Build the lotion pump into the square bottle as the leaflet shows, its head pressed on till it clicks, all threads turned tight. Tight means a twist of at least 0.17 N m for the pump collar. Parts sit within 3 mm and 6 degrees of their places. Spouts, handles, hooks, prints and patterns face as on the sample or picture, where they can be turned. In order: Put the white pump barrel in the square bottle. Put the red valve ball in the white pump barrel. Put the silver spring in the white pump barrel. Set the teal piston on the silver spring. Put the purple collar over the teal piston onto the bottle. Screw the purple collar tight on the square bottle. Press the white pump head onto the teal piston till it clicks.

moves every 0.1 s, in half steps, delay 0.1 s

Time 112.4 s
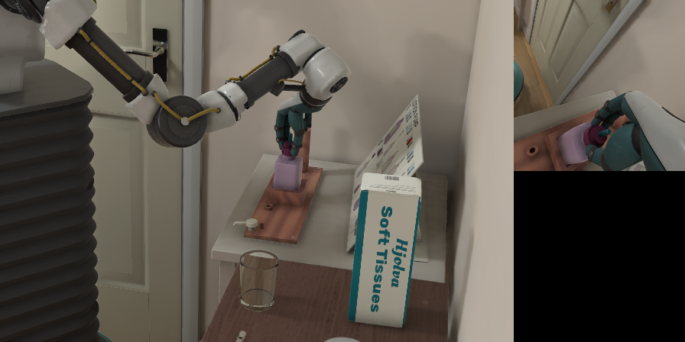C524 R529671675499600499466501594024t515527624i524566625m506566625r490540561l479539555e471639625

R496496500500606498500r500500497l500500498
R498496500500606500500
R498498502500606500500
R496496501500606500500r499501498l500501499
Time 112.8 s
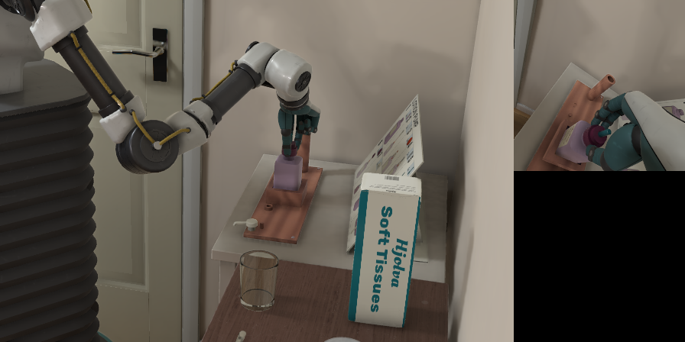C524 R529671675499600500546500589024t515527624i524566625m506566625r491540558l479540553e456651615

R496496501500606500500
R498496500498606500500
R498496500498606500500t502527490r500501499l500501499
R496498501498608500500
